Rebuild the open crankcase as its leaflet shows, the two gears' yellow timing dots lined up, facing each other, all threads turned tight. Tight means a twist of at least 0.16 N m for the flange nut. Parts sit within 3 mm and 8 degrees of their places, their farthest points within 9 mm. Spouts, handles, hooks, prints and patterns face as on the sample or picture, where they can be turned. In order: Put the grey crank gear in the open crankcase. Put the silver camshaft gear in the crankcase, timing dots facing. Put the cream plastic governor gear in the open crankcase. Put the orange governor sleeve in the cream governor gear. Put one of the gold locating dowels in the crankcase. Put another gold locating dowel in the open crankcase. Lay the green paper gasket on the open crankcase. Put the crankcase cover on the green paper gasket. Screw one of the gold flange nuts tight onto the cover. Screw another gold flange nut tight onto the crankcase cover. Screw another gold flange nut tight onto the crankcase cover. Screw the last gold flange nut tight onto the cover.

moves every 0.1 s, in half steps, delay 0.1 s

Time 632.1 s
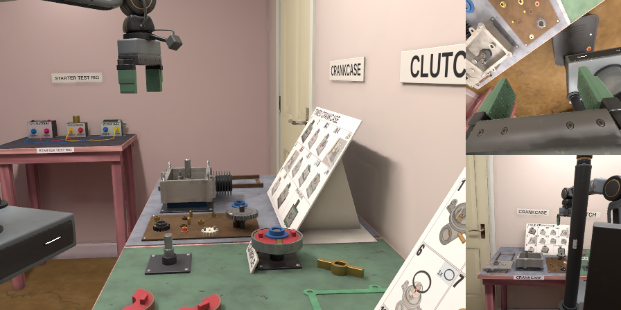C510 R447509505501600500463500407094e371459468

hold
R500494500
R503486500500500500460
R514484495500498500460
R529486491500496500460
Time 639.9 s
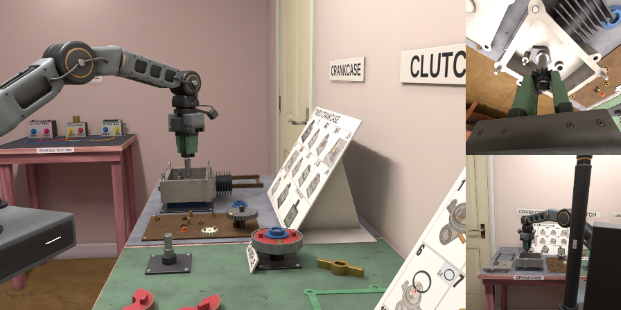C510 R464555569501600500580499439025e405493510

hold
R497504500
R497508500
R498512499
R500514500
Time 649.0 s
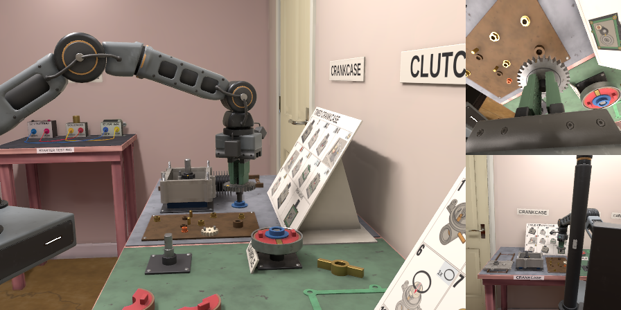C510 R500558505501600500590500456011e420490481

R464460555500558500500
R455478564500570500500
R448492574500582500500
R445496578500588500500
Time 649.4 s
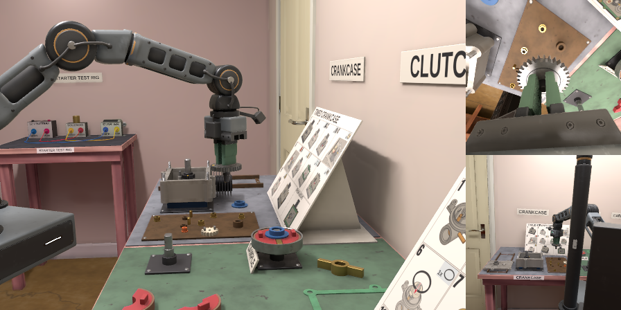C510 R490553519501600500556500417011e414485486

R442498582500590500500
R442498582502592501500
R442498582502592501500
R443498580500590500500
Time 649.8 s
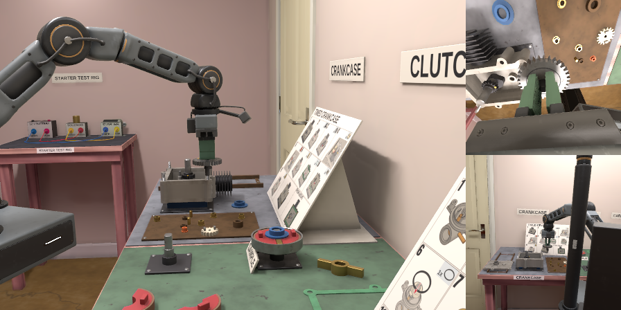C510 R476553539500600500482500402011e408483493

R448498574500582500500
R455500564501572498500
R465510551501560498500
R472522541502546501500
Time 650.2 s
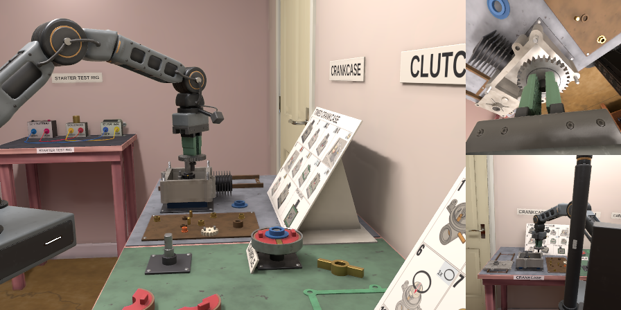C510 R468554551501600500439501420011e404483499

R481534526502532501500
R489540514500520500500
R495532506
R498522503500502500500
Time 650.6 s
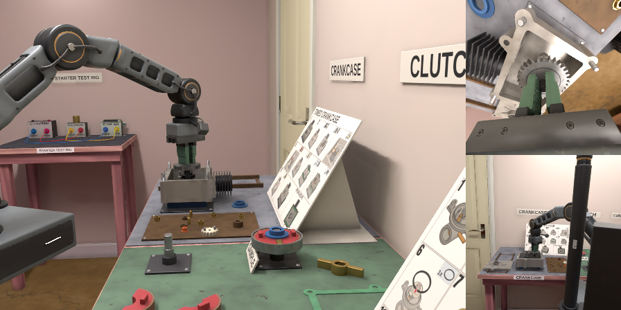C510 R465562556501600500427501432011e405486502

R498512499
R498508499
hold
hold
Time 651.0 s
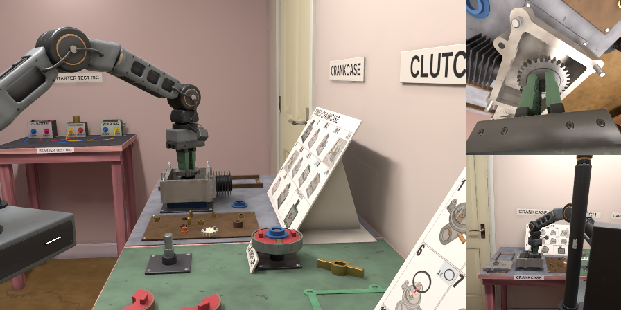C510 R465565556501600500427501432011e405486503

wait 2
R500504500
R500510500
R500514500
R498514499
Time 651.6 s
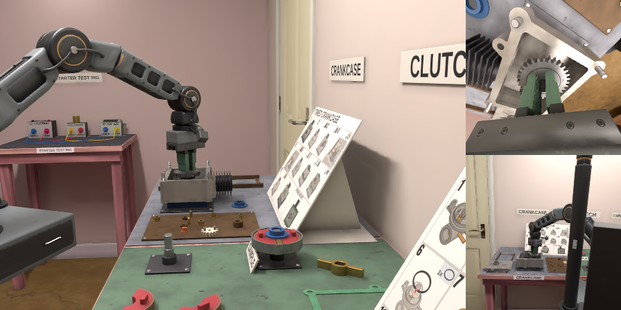C510 R465567556501600500427501432011e405487503

R498514499
R500514500
R500512500
R500510500
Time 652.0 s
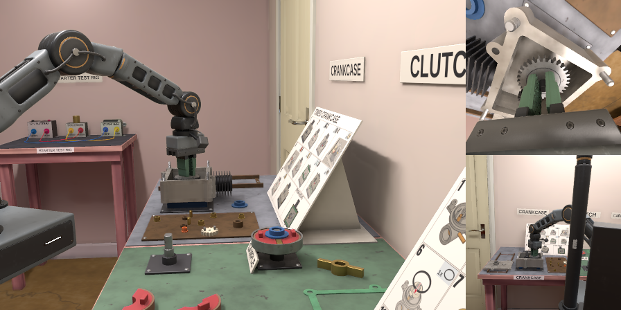C510 R465570556501600500427501432011e406488504

R498506499
hold
hold
R500504500500500500510
R500504500500500500509
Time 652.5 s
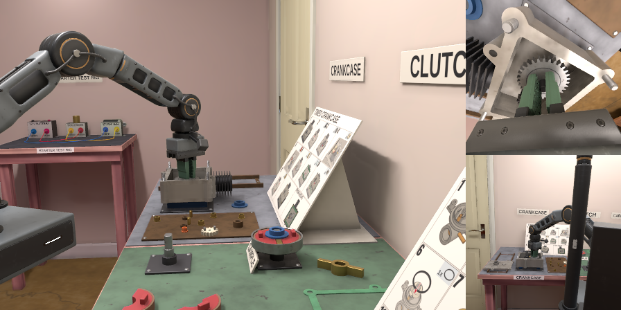C510 R465571556501600500427501432011e406488504

hold
hold
hold
hold
hold
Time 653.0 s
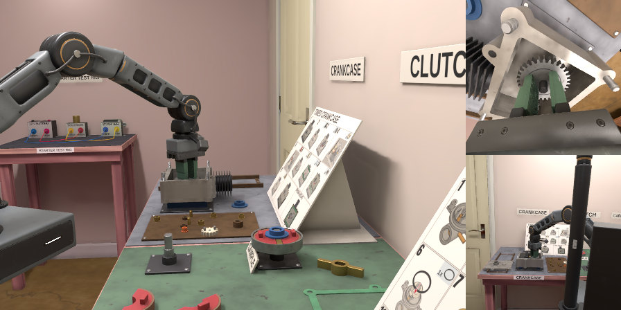C510 R465571556501600500427501432020e406489504

hold
R500492500
R501482498
R502464494500498500500
R504450488500494500503
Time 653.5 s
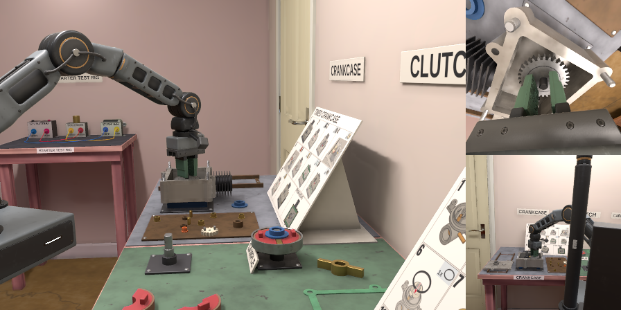C510 R465566555501600500428501431020e405487503

R509442474500488500500
R515444456500478500500
R521460434500468500500
R526480417500460500500
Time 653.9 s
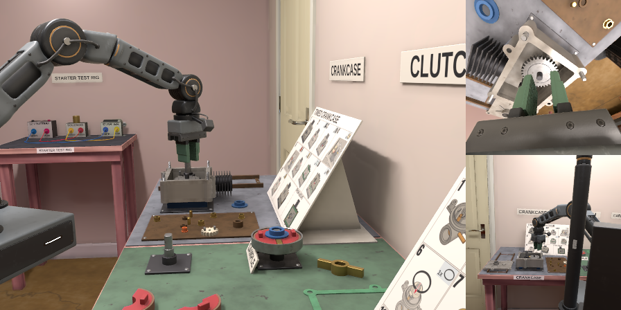C510 R468556546501600501439501420023e404481497

R530492408499454502500
R532498402499450502500
R532500399500450500500
R532500399500448500500
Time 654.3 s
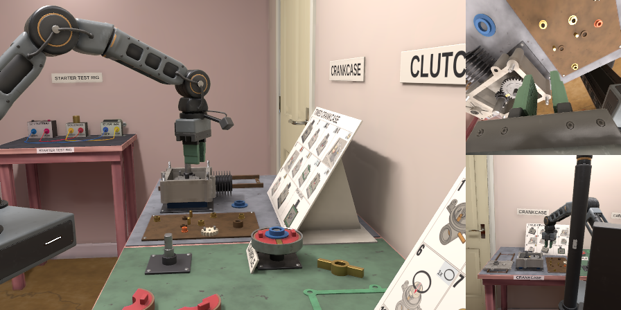C510 R475555525500600501472501404023e405477487

R534502401498448499500
R532512402498450499500
R530526413500456500500
R523542428500464500500
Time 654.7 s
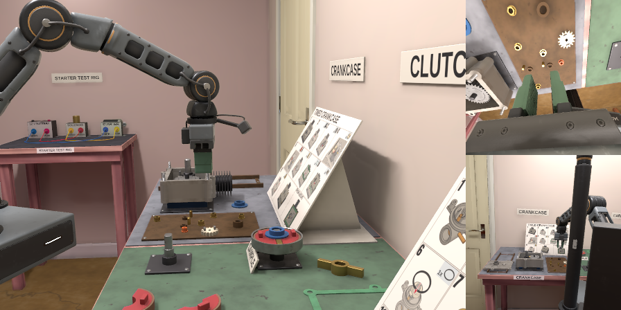C510 R482558504501600501509501400023e407476479

R516558447497472500500
R511566466498482499500
R507564480498490499500
R503552490500494500500
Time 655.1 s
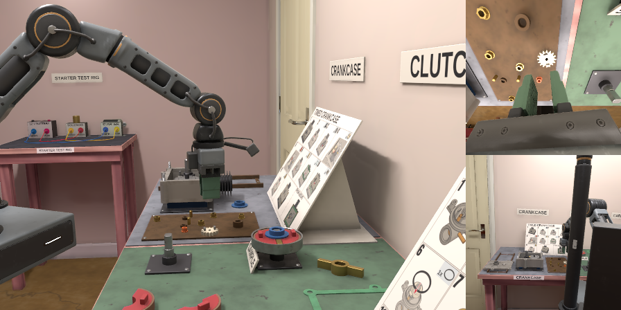C510 R485573495500600500524500403023e413481477

R501538496
R500526500
R500516500
R500510500
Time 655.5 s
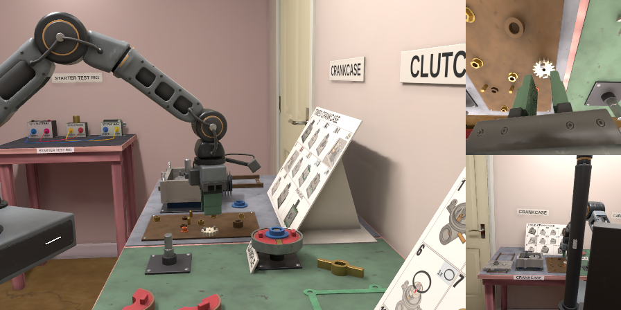C510 R485578495500600500525500403023e416483477

hold
hold
hold
R500504500
R498512499
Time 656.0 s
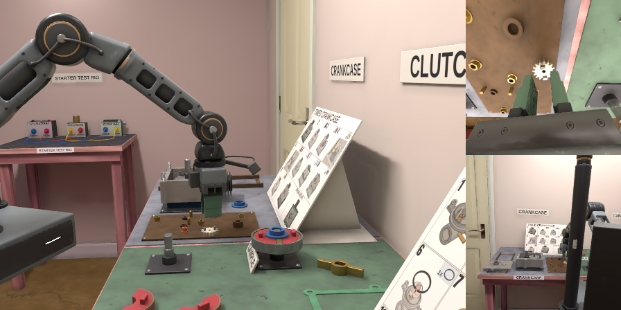C510 R485579495500600500525500403023e416483477

R498524499
R500530500
R500528500
R500522500
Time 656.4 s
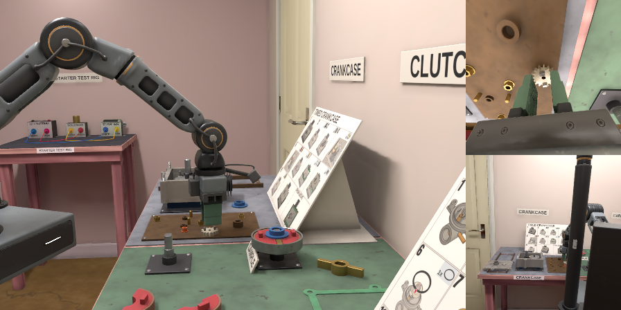C510 R485585494500600500525500403023e418486477

R500514500
R500506500
R500502500
hold
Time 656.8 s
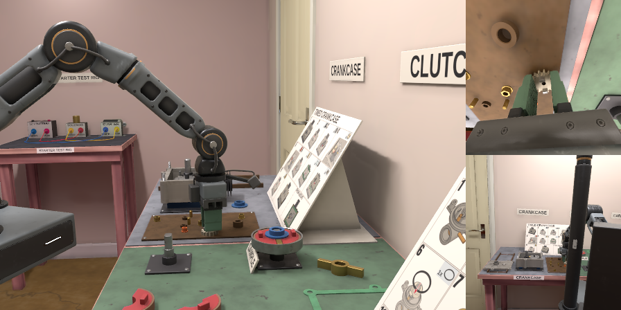C510 R485587495500600500525500403023e419487478

R500500500498500499497
hold
R500500500500500500500
R500500500500500500497
hold
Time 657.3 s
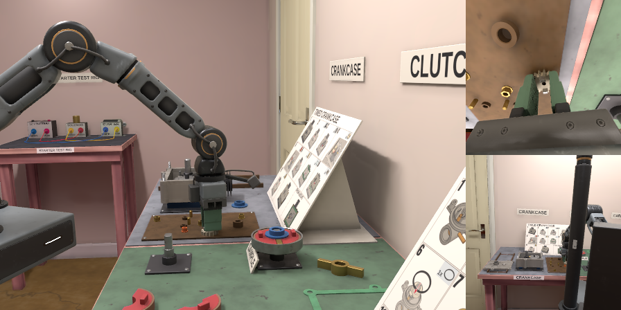C510 R485587495501600500525499403017e419487478

R500500500500500500497
R500500500
R500500500500500500497
hold
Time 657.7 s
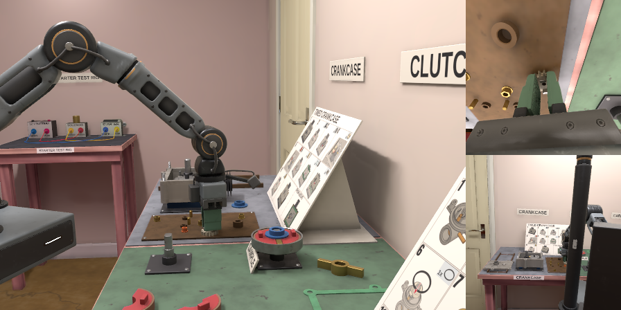C510 R485587495501600500525499403011e419487478

R500500500500500500497
hold
R498500499500500500497
hold
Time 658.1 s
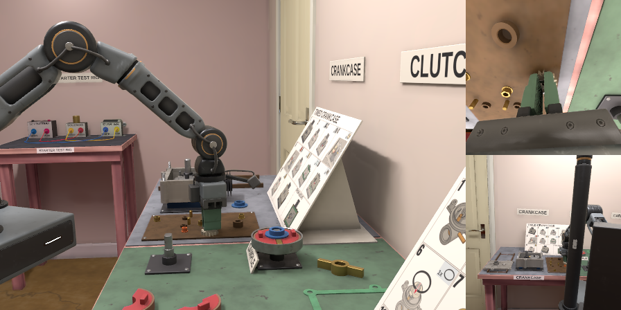C510 R485587495501600500525499403007e419487478

R500500500
hold
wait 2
R500492500
R500482500
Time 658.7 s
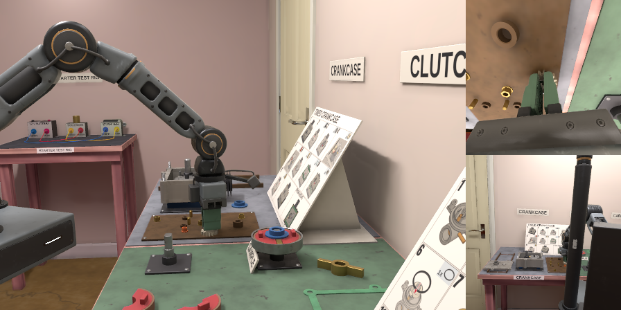C510 R485586495501600500525499403007e418487478

R500464500
R500448500
R500428500
R500414500
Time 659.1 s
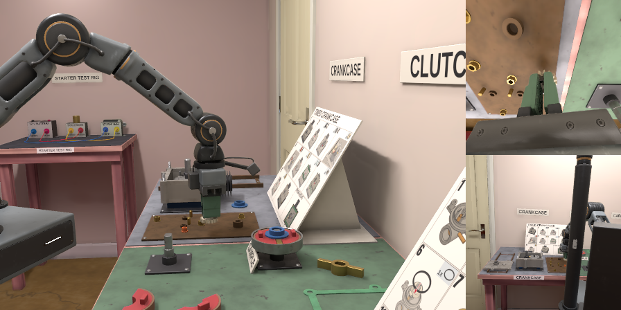C510 R485575495501600500525499403007e414482477

R499404504502498501500
R497402510502494501500
R493408527500486500500
R485420544500480500500
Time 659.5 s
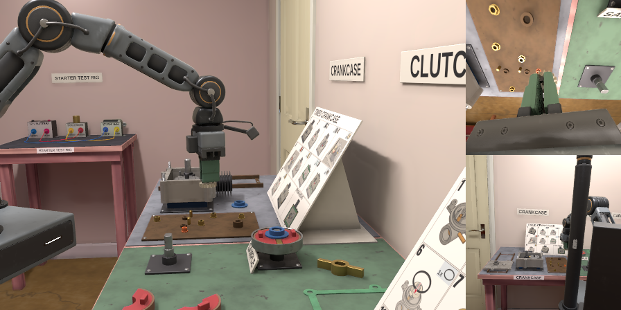C510 R483552499501600500532500405007e407475476

R478442563499470502500
R473460580499462502500
R471480590500458500500
R467492595500454500500
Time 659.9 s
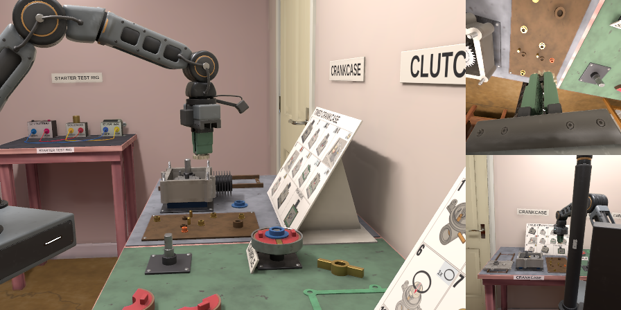C510 R477544517501600500558499419007e403474482

R467500595500454500500
R468500598500454500500
R468502598500454500500
R468502598500452500500
